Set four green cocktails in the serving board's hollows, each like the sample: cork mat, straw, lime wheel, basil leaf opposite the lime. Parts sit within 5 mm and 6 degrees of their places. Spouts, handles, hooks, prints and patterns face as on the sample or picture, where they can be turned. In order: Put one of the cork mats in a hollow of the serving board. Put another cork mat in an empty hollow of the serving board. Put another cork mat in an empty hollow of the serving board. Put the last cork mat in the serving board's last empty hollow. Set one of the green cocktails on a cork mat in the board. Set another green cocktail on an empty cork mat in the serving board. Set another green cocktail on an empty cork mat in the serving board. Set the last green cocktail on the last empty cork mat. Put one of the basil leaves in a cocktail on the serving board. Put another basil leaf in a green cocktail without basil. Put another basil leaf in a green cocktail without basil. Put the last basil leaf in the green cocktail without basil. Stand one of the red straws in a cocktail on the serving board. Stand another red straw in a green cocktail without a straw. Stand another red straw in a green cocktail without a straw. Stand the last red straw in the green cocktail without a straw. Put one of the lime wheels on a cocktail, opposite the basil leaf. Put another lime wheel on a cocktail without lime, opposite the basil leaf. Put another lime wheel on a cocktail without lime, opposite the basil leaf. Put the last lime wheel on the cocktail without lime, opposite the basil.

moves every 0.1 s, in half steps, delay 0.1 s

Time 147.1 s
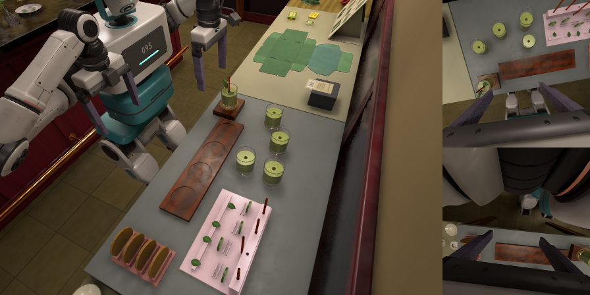C550 R421621384500600500547500588128e389584323 L489615423500600500453500412128e508560495

hold
B500500506
B500500520
B500500538
L501500503 B500500552
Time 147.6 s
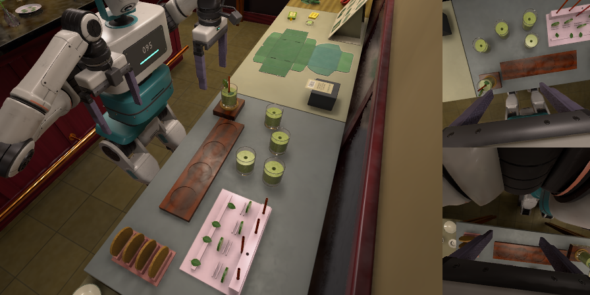C550 R424621385500600500544500590128e392584323 L491615426500600500457500410128e507560498

R502500501 B500500559
R502500501 B500500559
L500500500 B500500551
B500500537
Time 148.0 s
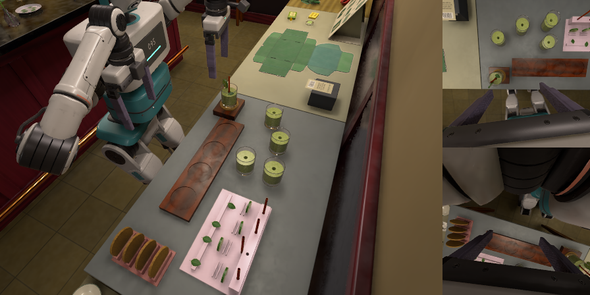C550 R437621390500600500527500596128e416584323 L495615443500600500473500404128e499560515

B500500519
R498500499 L499500497
hold
R498500499
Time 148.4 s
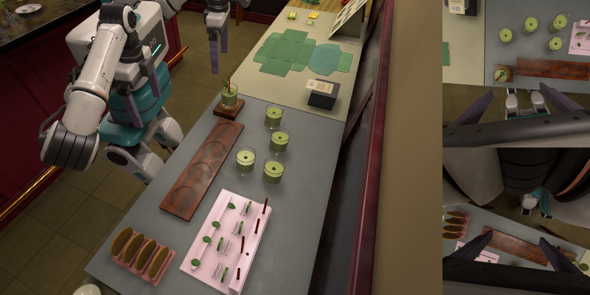C550 R440621392500600500522500597128e425584325 L496615447500600500478500402128e494560522

hold
hold
hold
R508508482499502497479
R518518460498502495500
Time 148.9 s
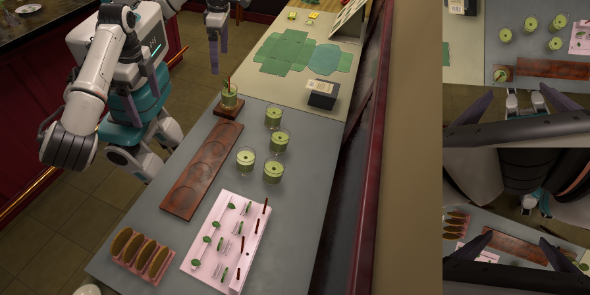C550 R440621392500600500522500597128e425584324 L496615447500600500478500403128e494560521

R530530434496504489500
R540538417496506485500
R541542409496506485500
R543542405494506484500
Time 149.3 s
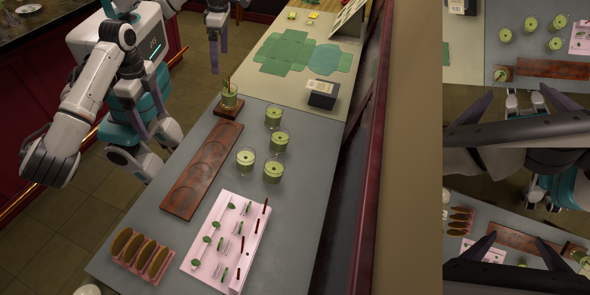C550 R445626381506600498525500597107e410593320 L496615447500600500478500403128e494560521

R543542403492508483500
R543542403492508483500
R539542403492506483500
R534540404492506483500
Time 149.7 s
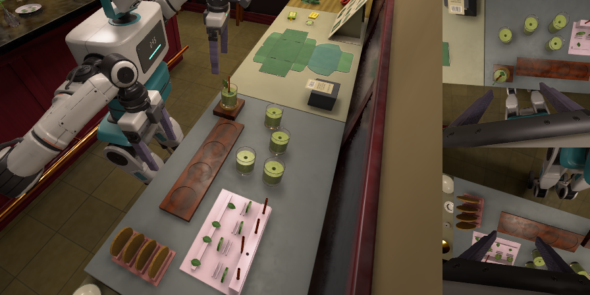C550 R455637358517598494531501595107e388598320 L495615447500600500478500403128e494560521

R516538402493508481500e413500529
R497536400493508481500e406502539
R482534398495506482500
R476534397494506484500
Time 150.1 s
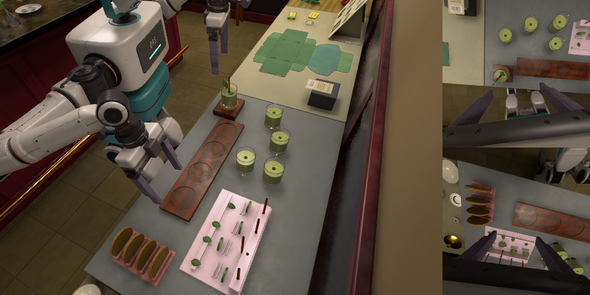C550 R458646337528595488536501593107e369598326 L496615447500600500478500403128e495560521

R473534398494508484500
R473532400494508484500e444506541
R474532401494506484500
R476532406493506486500
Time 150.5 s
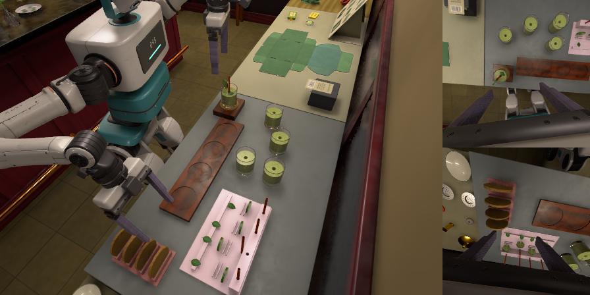C550 R453653315538591483540500592107e353597336 L496615447500600500478500403128e494560521

R484528429494506489500
R496522454
R504514476497502497500
R506508492
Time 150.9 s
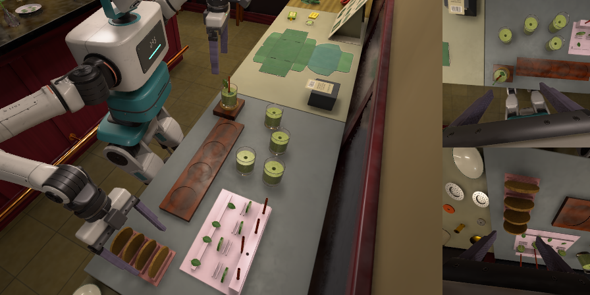C550 R449659299545587479543500590107e349598340 L495615447500600500478500403128e494560521

R503504499
hold
R502500501
hold
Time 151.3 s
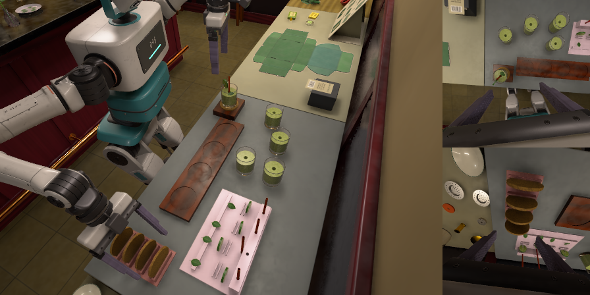C550 R450660298545586478543500590107e349598339 L496615447500600500478500403128e494560521

hold
hold
R499516502
R497536501e500504500
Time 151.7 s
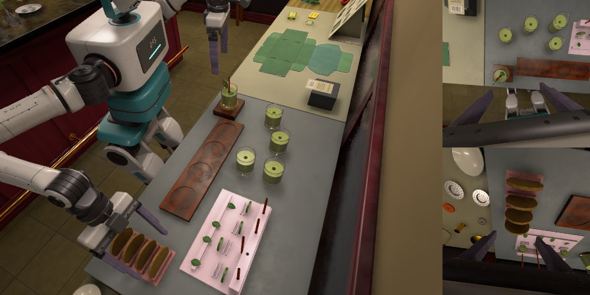C550 R450661298545586478544500590107e349598339 L496615447500600500478500403128e494560521

R500556500e504508495
R500566500e510506492
R500558500e510502492
R498540499e507502494
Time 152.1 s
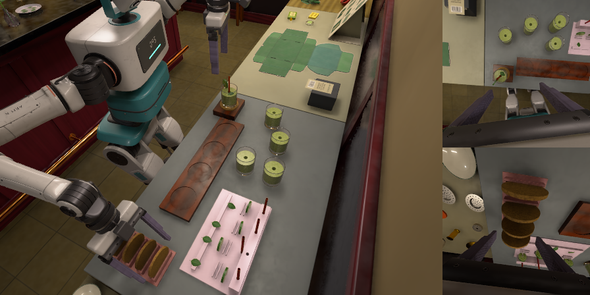C550 R450673298545587478543500590107e350599338 L495615447500600500478500403128e495560521

R498518499
hold
R499500502
R500500500502500501472
R500500500
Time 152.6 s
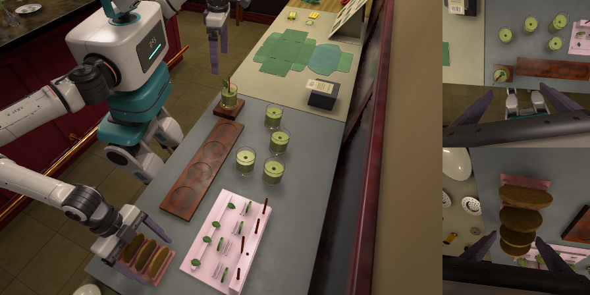C550 R450677298545586478544500590107e351599338 L496615447500600500478500403128e495560521

hold
hold
hold
hold
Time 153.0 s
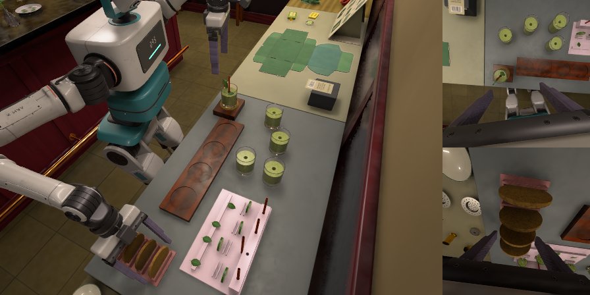C550 R450677298545587479544500590093e351599337 L496615447500600500478500403128e495560521

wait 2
R502498501500500500495
R502484501
R500464500
R498436499
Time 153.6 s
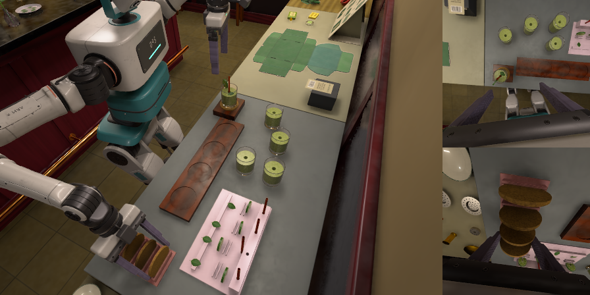C550 R450675298545587479544500590084e351599338 L496615447500600500478500403128e495560521

R499414502500502500500e489502510
R504414511504504502500e497504503
R510428522507506503500e510500492
R516458542515512505500
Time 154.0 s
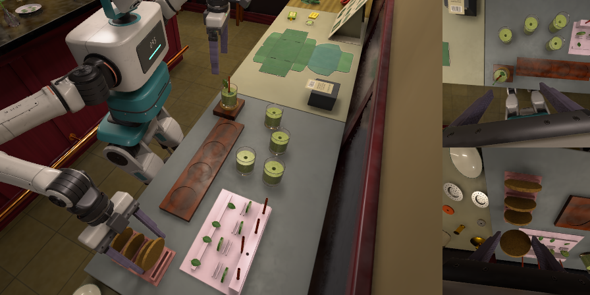C550 R450659299544587479545499589084e350599339 L495615447500600500478500403128e494560521

R521484560523516508500
R524502572528520510500
R526510578530522511500
R526512578531522509500
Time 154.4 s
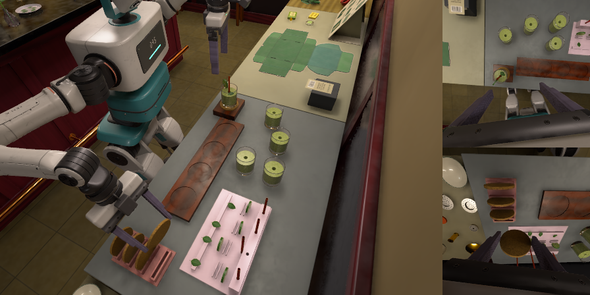C550 R454654311537592488555489582084e356597334 L495615447500600500478500403128e494560521

R526512580531522509500e543504473
R528510580531522509500e547510473
R529510581531520509500
R528510580531520509500
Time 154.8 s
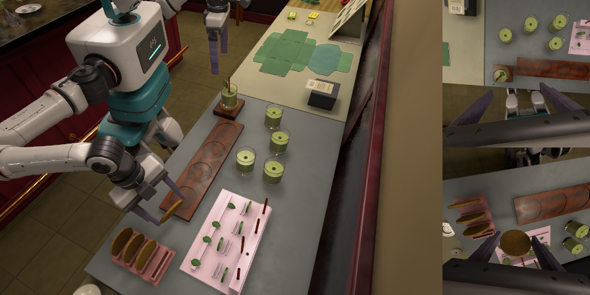C550 R459656326530595501568478570084e366598328 L495615447500600500478500403128e494560521

R528510580531522509500
R528508578529522509500
R530508579529522509500
R529508581530522511500
